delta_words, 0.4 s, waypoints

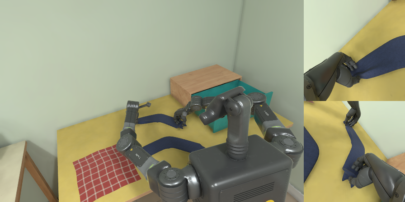R 111 842 993, -1 100 0, -76 -1 65, 25, tips 15 26 124, 21 66 125, 4 67 125, -12 64 122, -28 66 109. L -188 842 1058, 0 100 1, 28 1 -96, 24, tips 15 -26 124, 21 -65 125, 4 -65 125, -12 -64 122, -28 -66 109. Base. Camera 857, -5 54 84, 100 9 0

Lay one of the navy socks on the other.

R down 2 tipaway 0 close 13t500507500i500494500m500494500r500491500l500492500 L down 3 near 1 tipaway 0 close 14t500492500i500508500m500506501r500508500l500508500 B500500500
